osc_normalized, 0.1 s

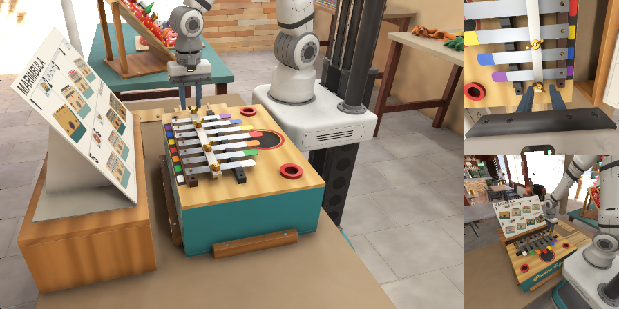R 422 84 204, 0 0 -100, 100 -3 0, 32. Base. Camera 593 983 609, -27 -80 -53, -95 31 1

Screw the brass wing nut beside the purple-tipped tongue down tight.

[-0.010, -0.022, -0.020, -0.004, 0.003, 0.016, 0.42, 0.000, 0.000, 0.000]
